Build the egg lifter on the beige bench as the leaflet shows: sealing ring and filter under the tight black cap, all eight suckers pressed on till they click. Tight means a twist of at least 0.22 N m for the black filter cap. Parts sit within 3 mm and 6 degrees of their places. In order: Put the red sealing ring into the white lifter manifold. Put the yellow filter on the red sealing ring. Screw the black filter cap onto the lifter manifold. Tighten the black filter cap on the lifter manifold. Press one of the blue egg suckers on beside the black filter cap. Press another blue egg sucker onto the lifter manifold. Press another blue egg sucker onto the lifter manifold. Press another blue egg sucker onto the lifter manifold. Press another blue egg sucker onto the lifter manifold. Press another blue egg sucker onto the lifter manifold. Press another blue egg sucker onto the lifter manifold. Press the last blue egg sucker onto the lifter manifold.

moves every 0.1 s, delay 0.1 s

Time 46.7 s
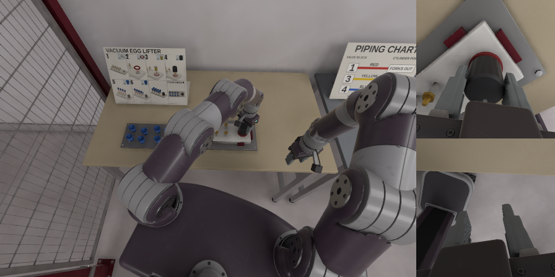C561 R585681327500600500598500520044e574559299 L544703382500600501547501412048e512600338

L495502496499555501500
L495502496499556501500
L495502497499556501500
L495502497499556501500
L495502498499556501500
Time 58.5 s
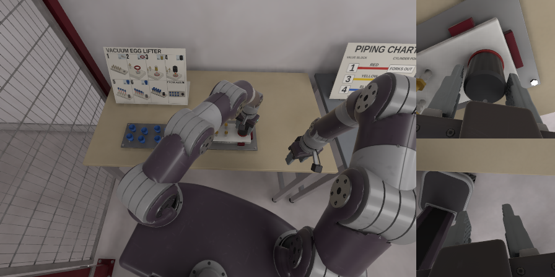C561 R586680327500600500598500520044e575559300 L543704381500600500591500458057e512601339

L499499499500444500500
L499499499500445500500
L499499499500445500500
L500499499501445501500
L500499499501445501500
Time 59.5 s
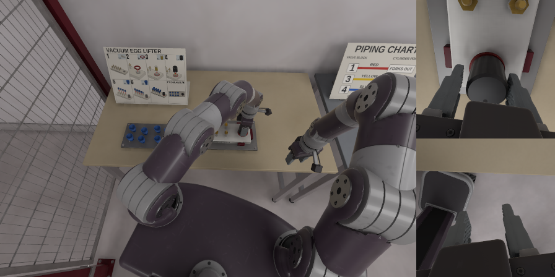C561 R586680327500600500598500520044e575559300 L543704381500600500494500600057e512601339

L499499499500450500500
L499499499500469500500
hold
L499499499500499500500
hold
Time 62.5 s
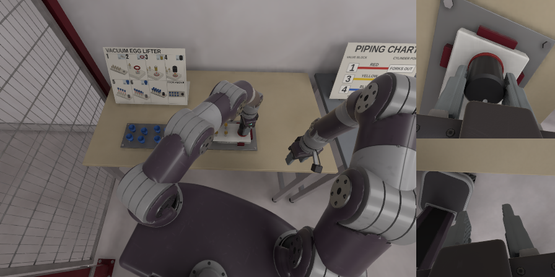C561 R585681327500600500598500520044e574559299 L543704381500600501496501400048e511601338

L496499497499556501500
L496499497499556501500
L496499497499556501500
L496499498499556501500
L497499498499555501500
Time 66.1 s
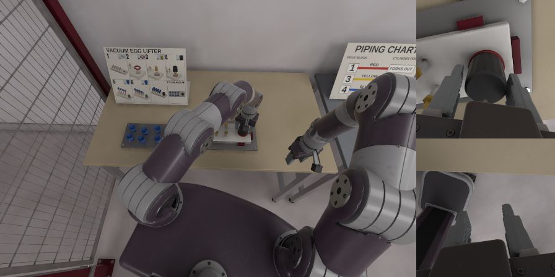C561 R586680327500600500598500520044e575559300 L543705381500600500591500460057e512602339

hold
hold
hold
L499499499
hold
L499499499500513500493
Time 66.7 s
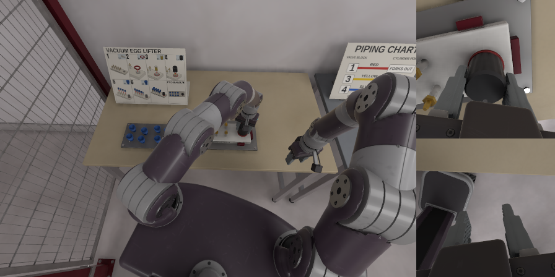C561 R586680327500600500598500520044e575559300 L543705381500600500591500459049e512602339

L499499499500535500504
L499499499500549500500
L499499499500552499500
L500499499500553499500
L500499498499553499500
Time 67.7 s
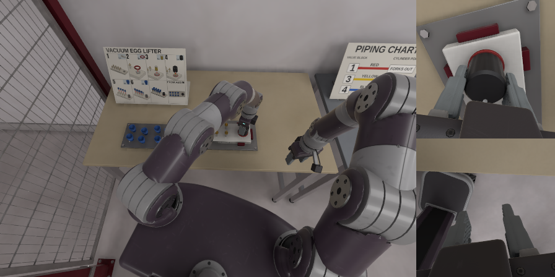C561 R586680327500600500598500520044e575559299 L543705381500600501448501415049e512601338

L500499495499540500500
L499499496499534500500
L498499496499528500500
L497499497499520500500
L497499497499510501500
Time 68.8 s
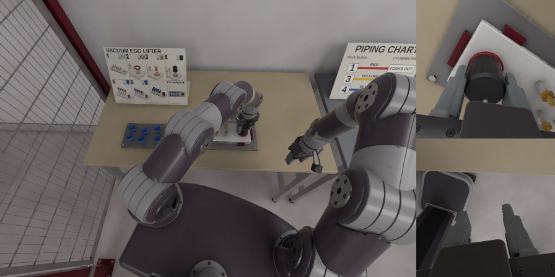C561 R586680327500600500598500520044e575559299 L543705381500600501406500466048e512602339

L499499499
hold
hold
hold
L499499499500500500514
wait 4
L499491499
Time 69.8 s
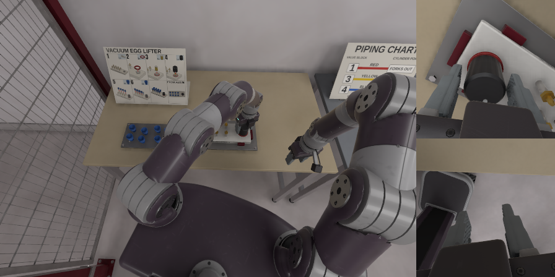C561 R586680327500600500598500520044e575559300 L543705381500600500406500466062e512602339

L498481498
L495467497499496501500
L491457497499489501500
L478464497500482500500
L461480495500475500500
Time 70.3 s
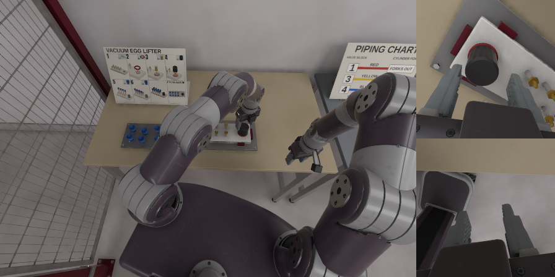C561 R586680327500600500598500520044e575559299 L542692381500600500409500459062e510590337

L450495494499471501500
L448503493499470501500
L447507493500470501500
L448507493500470501500
L448507493500470501500
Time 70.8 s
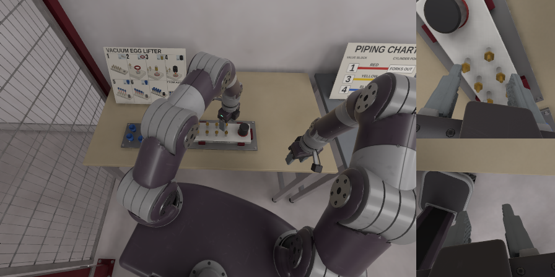C561 R586680327500600500598500520044e575559300 L518689378500600500440500420062e498578339

L447508492500470501500
L447508493500470500500
L447508493500470500500
L448508493500470501500
L448508493500470501500
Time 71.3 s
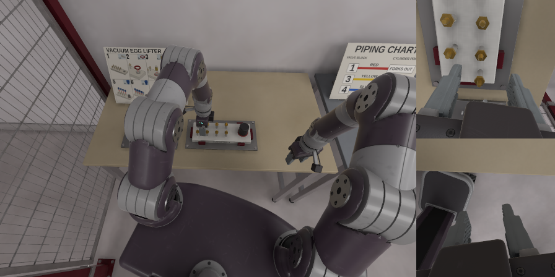C561 R586680327500600500598500520044e575559300 L488694375501600500496500400062e479576342

L449507493500471501500
L448508492499470501500
L448508493500470501500
L448508494500471501500
L456507494500475501500
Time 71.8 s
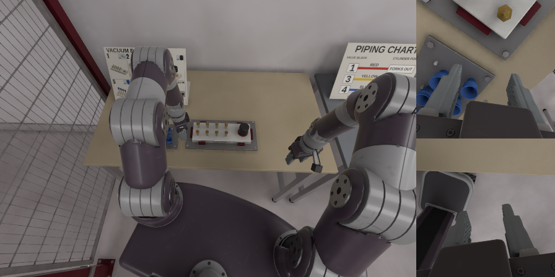C561 R586680327500600500598500520044e575559300 L461699371501600500548500413062e460578344

L466505495500480501500
L481502496500488501500
L492500498
hold
hold
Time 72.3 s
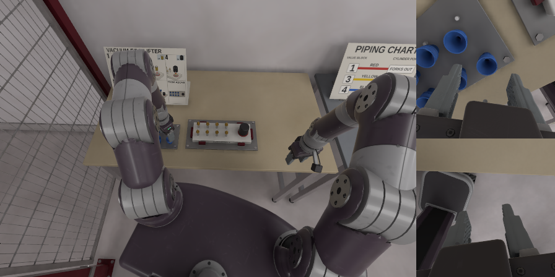C561 R586680327500600500598500520044e576559300 L449701370500600500569500427062e454579343

hold
hold
L501500498
hold
hold
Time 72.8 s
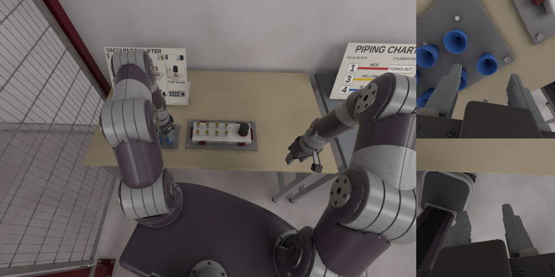C561 R586680327500600500598500520044e575559300 L449701370500600500568500427062e454579343

L501499499
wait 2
L500508499500500500478
L501517499
L501519499
L500515499
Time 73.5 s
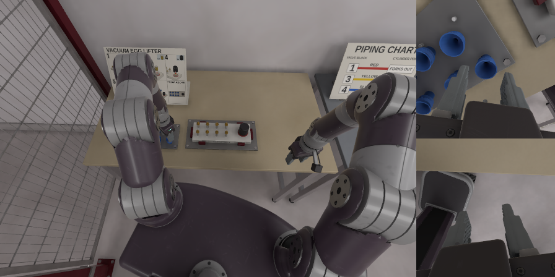C561 R586680327500600500598500520044e575559300 L449706370500600499568500427040e454585345

L500513499
L500512498
L500506499
hold
hold
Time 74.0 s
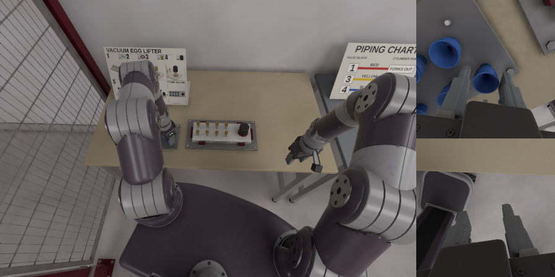C561 R586680327500600500598500520044e575559300 L449712370500600500568500427040e454589346

hold
L500499499500500500487
hold
hold
hold
L501493500501500500494
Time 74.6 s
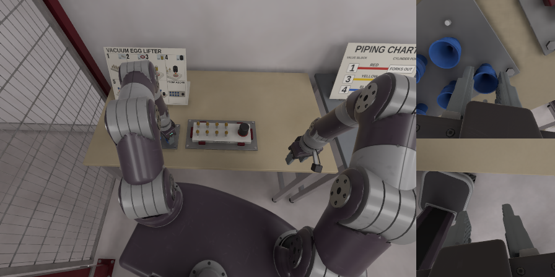C561 R586680327500600500598500520044e575559300 L449712370500600499568500427031e453589346

L502483500
L509472501
L520464504
L533466507
L543476509499500500500
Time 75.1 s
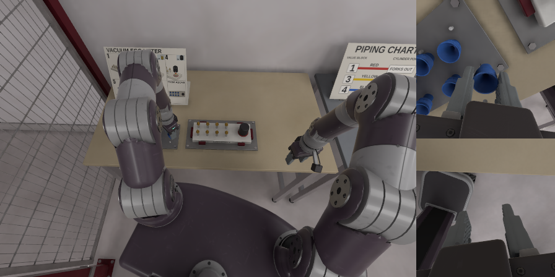C561 R586680327500600500598500520044e576559300 L457698372500600501568501427031e460577343

L549484511
L551487512
L552489512
L552492511
L553494512
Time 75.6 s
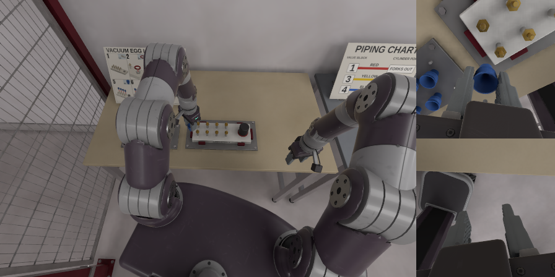C561 R586680327500600500598500520044e575559300 L484691378499600500568501427031e478575343

L553495512
L552497512
L553497512
L549497511
L541497509
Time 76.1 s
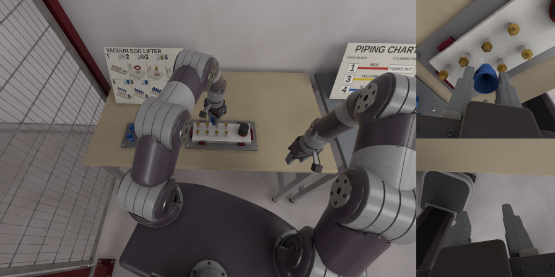C561 R586680327500600500598500520044e575559299 L511690385499600500568500427031e493580342

L532498507
L523498505
L514499503
hold
hold
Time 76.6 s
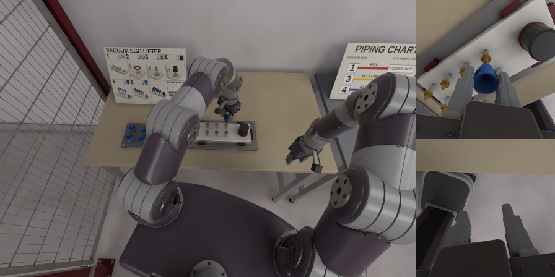C561 R586680327500600500598500520044e575559299 L522689388500600500568500427031e499585342

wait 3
L499499499
hold
hold
L499503500500500500490
L499507501
L500509501
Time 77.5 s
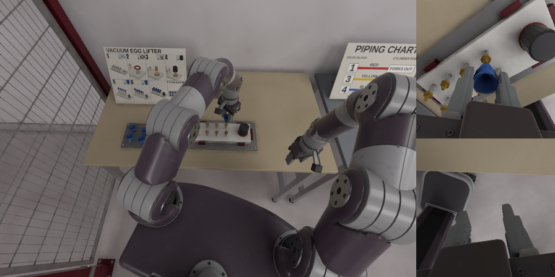C561 R586680327500600500598500520044e575559300 L521690388500600500568500427031e499586343

L500509500
L499509499
L499509499
L499509499
L499511499
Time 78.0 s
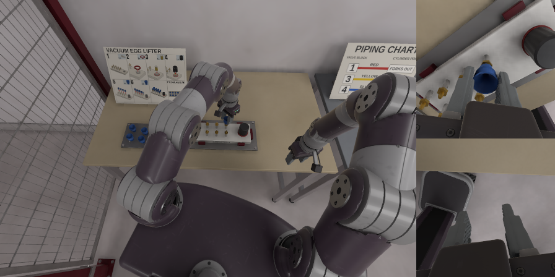C561 R586680327500600500598500520044e575559300 L522695389500600500568500427031e499590344

L499511500
L499510499
L498511499
hold
hold
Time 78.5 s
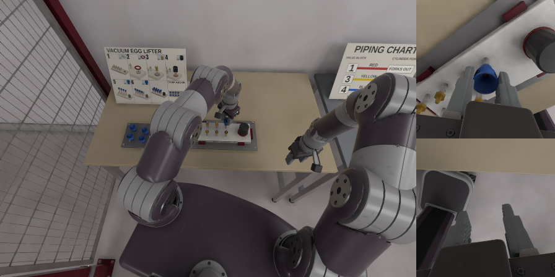C560 R586680328500600500598500520044e575559302 L522697390500600501568500427031e500592346

L498504500
L498499500
L498498500
hold
hold
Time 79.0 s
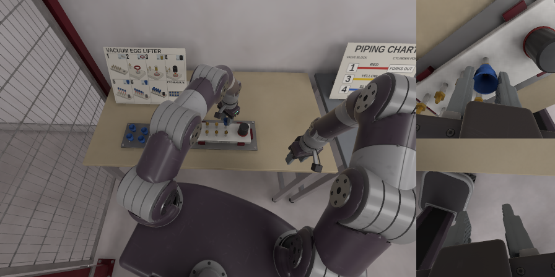C561 R586680328500600500598500520044e575559300 L521697389500600500568500427031e499591344

hold
hold
hold
L499499499
hold
hold
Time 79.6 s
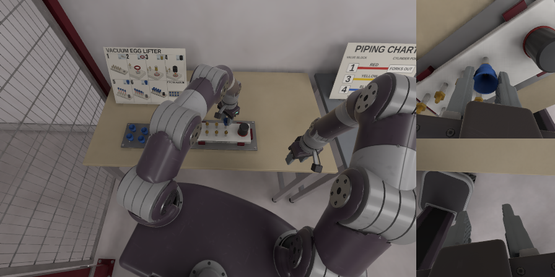C561 R586680327500600500598500520044e575559300 L522697388500600500568500427031e499591344

hold
L499499500500500500510
L499499500500500500509
hold
hold
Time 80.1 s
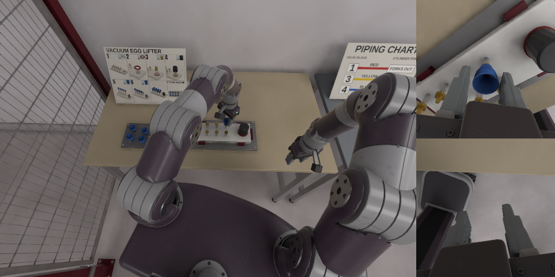C561 R586680327500600500598500520044e575559299 L522697389500600500568500427040e499591344

L499495499
L499484499
L495474499
L484467498
L471471497
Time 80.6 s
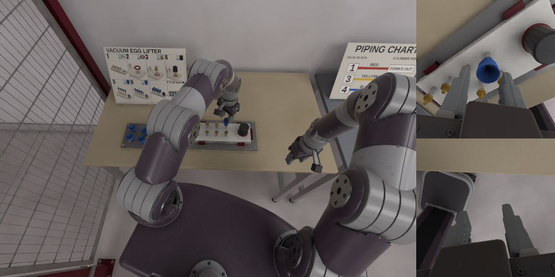C561 R586680327500600500598500520044e575559299 L518688389500600500568500427040e497583342

L459488497499501500500
L451504497
L448511497500501500500
L449512496500502501500
L449511496
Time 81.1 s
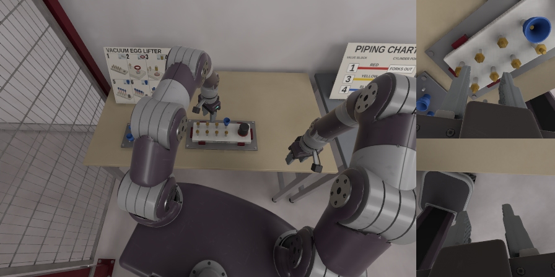C561 R586680327500600500598500520044e575559299 L494688387500600500567500426040e483577344

L449511496500501501500
L449512496500501500500
L449512496
L450511497501501501500
L450512496501502501500
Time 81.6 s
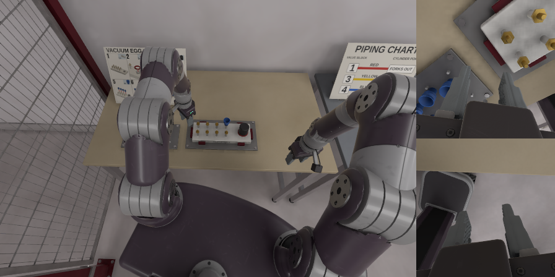C561 R586680327500600500598500520044e575559299 L468695386500600500565500424040e467580347

L449512496
L453511496500501501500
L463508498500501501500
L475505498
L489501499
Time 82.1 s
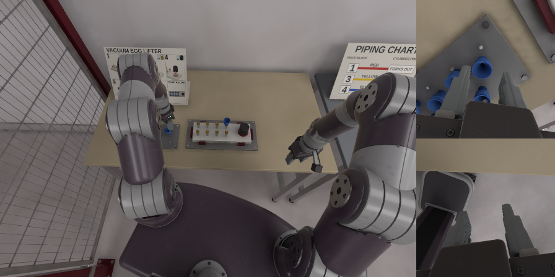C561 R586680327500600500598500520044e576559300 L446700385500600500564500423040e453585347

hold
hold
hold
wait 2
L501499499
hold
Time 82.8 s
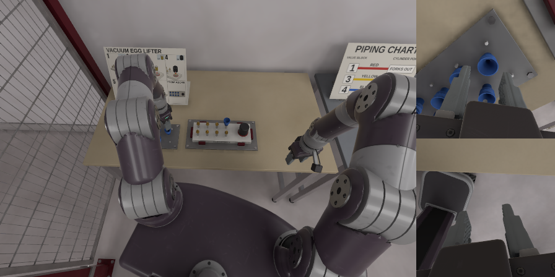C561 R586680327500600500598500520044e575559300 L446700385499600500564500423040e453585347

hold
L501509497
L501519496
L501520497
L500515499
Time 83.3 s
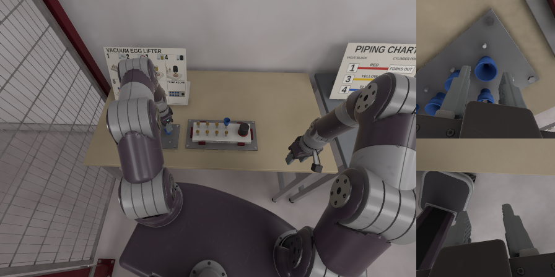C561 R586680327500600500598500520044e575559300 L446707384500600499564500423040e453590348

L500512499
L500511499
L501507498
hold
hold
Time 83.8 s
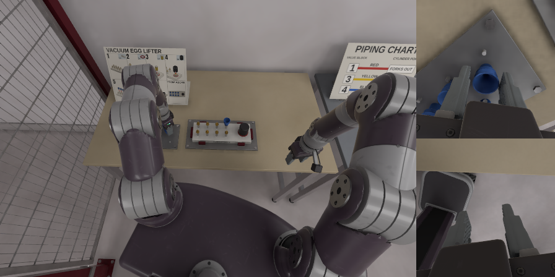C561 R586680327500600500598500520044e575559300 L446712384499600500564500423040e453594349

hold
L500499499500500500487
hold
hold
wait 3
L500493499
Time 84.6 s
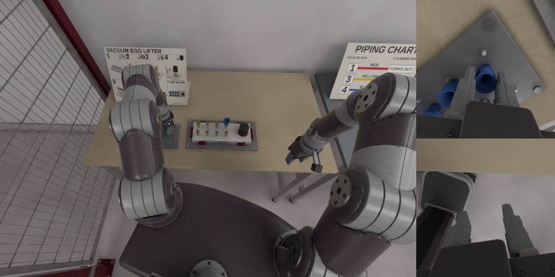C561 R586680327500600500598500520044e575559300 L446712384500600500564500423028e453594349

L501482499
L509471500
L522464501
L536467501500499500500
L546476502
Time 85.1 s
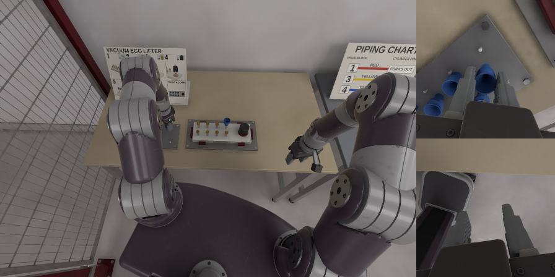C561 R586680327500600500598500520044e576559300 L452700385499600500564501423028e459582347

L552484503500498500500
L554487504
L553488503
L553490503499499499500
L554492503499498499500
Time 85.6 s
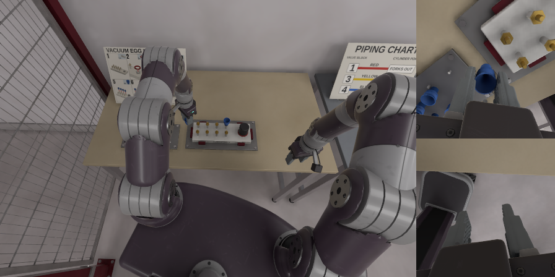C561 R586680327500600500598500520044e575559299 L479692387499600500566501425028e476578345

L555494503500498499500
L551495502
L544496502500499499500
L533496502500499499497
L524497502500499499505
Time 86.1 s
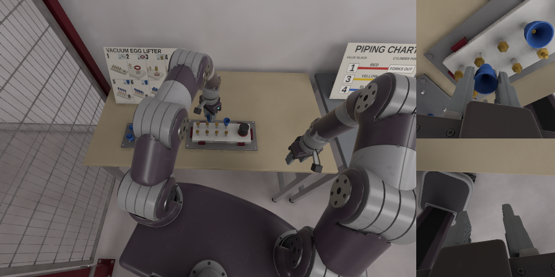C561 R586680327500600500598500520044e575559300 L504689389499600500568500426030e490581344

L514498500
L506499499
L501499499
hold
hold
hold
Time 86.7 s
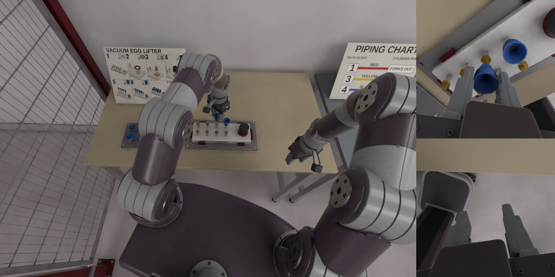C561 R586680327500600500598500520044e575559300 L510689389500600499568500427032e492582344

hold
hold
hold
L499499499
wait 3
L499503499501500500490
L499508498
L499510498
L500510499500500500500
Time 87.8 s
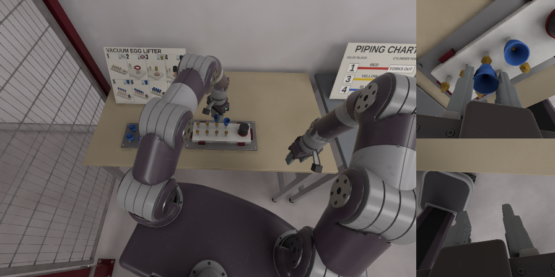C561 R586680327500600500598500520044e575559300 L509692389500600500568500427031e492584344

L500509499
L500509499
L499509499
L499509499
L499510499
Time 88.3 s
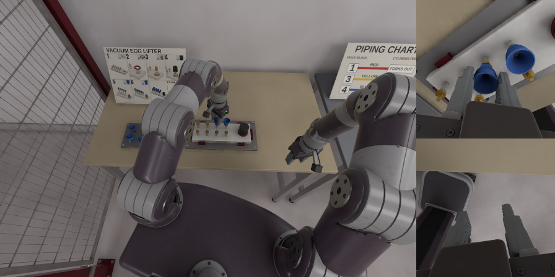C561 R586680327500600500598500520044e575559300 L509697389500600500568500427031e492588346

L499509499
L499510499
hold
hold
L498503499
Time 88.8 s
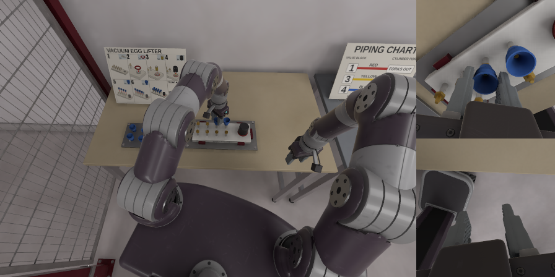C561 R586680328500600500598500520044e575559301 L510697390500600500568500427031e493589347

L498499499
L498497499
hold
hold
hold
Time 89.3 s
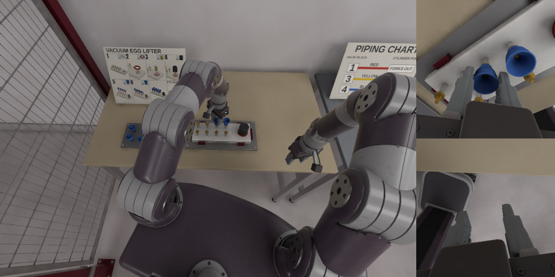C561 R586680327500600500598500520044e575559299 L509697389500600500568500427031e492588345

hold
L499499499
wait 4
L499499499
hold
hold
L499499499500500500510
L499499499500500500509
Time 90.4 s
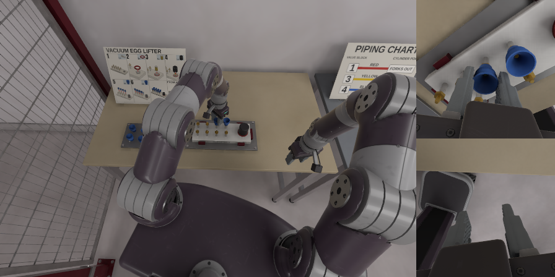C561 R586680327500600500598500520044e575559299 L510697389500600500568500427031e493588345

hold
L500492499
L500480499
L492471498
L480466495
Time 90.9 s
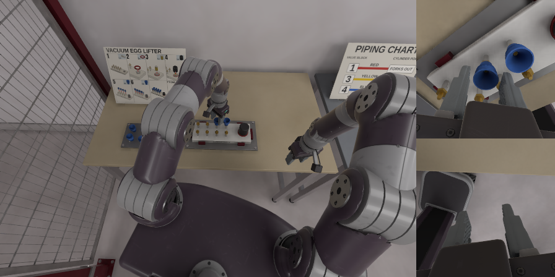C561 R586680327500600500598500520044e575559299 L509692389500600500568501427040e491582344

L467476492
L457493489
L451507488
L450511489
L450512489
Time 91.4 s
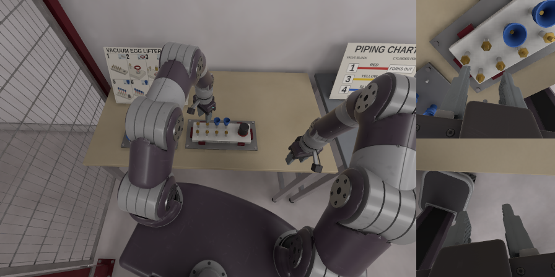C561 R586680327500600500598500520044e575559300 L489687384500600500568500427040e479574343

L450512488
L451512488
L450512488
L450511488
L451511488
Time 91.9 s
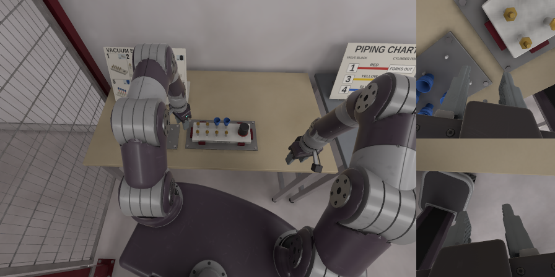C561 R586680327500600500598500520044e575559300 L465693380500600500568500427040e465575344

L450512488
L450512488
L456510489
L466507492
L480504495
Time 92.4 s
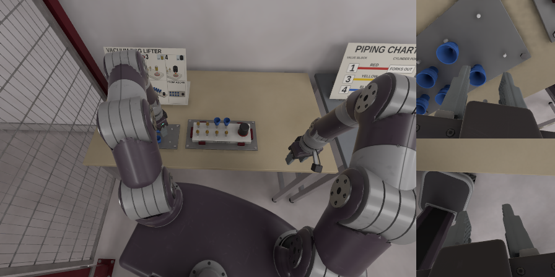C561 R586680327500600500598500520044e576559300 L439699373500600500568500427040e446580343

hold
L499500499
hold
L500499498500500500500
L500505497
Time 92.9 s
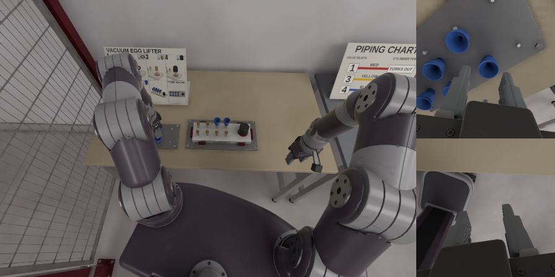C561 R586680327500600500598500520044e575559300 L435701373499600500568500427040e445581342

L499516494
L499520494
L500517496
L501513498
L501513498
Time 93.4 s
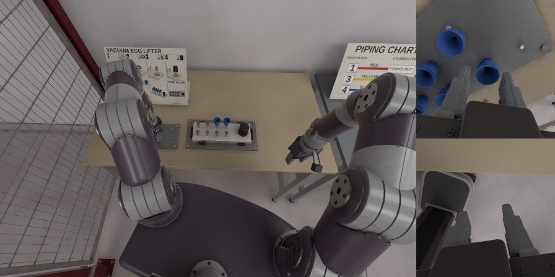C561 R586680327500600500598500520044e576559300 L435709371500600499568500427040e444588344

L500509499
hold
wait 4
L501499499
hold
hold
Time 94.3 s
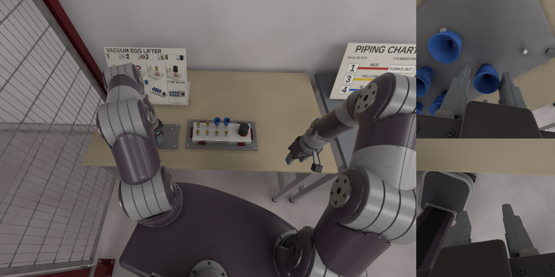C561 R586680327500600500598500520044e575559300 L435712371500600500568500427040e444591345

L501498499500500500487
hold
L500499500
L500500499500500500497
hold
